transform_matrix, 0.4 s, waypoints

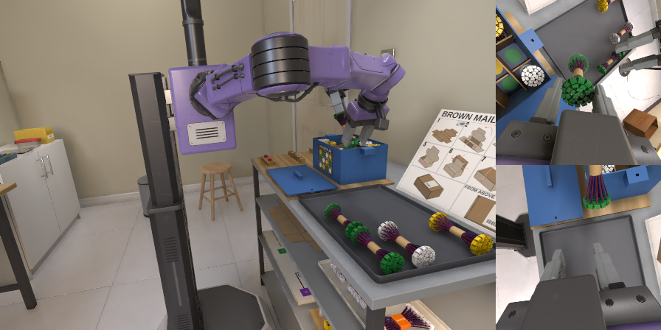R 458 -259 217, 1 54 -84, 100 -2 0, 44. L 509 -94 273, -2 -57 -82, -65 -61 45, 46. Base. Camera -6 -997 407, 18 94 -29, 97 -21 -7
right matrix: 0.016 1.000 0.014 0.458 0.841 -0.021 0.541 -0.259 0.541 0.003 -0.841 0.217; gripper: 0.044
left matrix: 0.759 -0.651 -0.020 0.509 -0.541 -0.614 -0.575 -0.094 0.362 0.447 -0.818 0.273; gripper: 0.046
base: 0.000 0.000 0.000

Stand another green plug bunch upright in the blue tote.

right matrix: 0.015 1.000 -0.001 0.368 1.000 -0.015 0.024 -0.364 0.024 -0.002 -1.000 0.111
left matrix: 0.757 -0.653 -0.025 0.544 -0.652 -0.751 -0.108 -0.016 0.052 0.098 -0.994 0.279; gripper: 0.036
